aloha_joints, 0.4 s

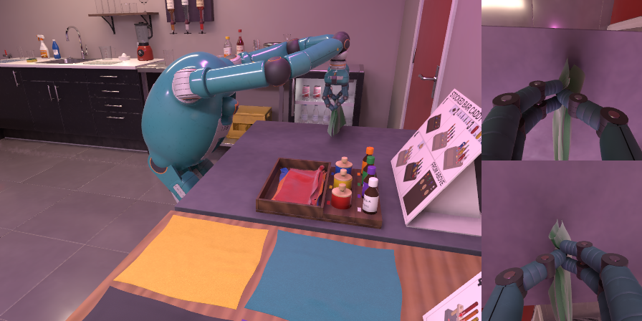R joints 123 30 -65 60 92 -104 -122, 589 2 154, 0 0 -100, -100 1 0, 0, tips 0 -4 143, 12 6 145, -12 6 145. L joints 121 61 -75 80 -78 98 47, 585 192 153, 0 0 -100, 100 -1 0, 0, tips 0 4 143, 12 -7 144, -12 -7 146. Torso joints 381. Base. Camera 660 -1370 485, -30 87 -38, 95 31 -2
[2.113, 1.069, -1.309, 1.399, -1.366, 1.706, 0.815, 0.00, 0.000, 0.004, 0.143, 0.012, -0.007, 0.144, -0.012, -0.007, 0.146, 2.145, 0.531, -1.140, 1.042, 1.603, -1.807, -2.134, 0.00, 0.000, -0.004, 0.143, 0.012, 0.006, 0.145, -0.012, 0.006, 0.145, 0.381, 0.000, 0.000, 0.000]

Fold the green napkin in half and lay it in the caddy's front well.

[2.167, 1.035, -1.297, 1.573, -1.307, 1.706, 1.040, 0.00, 0.000, -0.009, 0.136, 0.012, 0.000, 0.141, -0.012, 0.006, 0.140, 2.134, 0.792, -1.171, 1.429, 1.739, -1.795, -1.988, 0.00, 0.000, 0.009, 0.136, 0.012, -0.005, 0.140, -0.012, -0.006, 0.140, 0.381, 0.000, 0.000, 0.000]
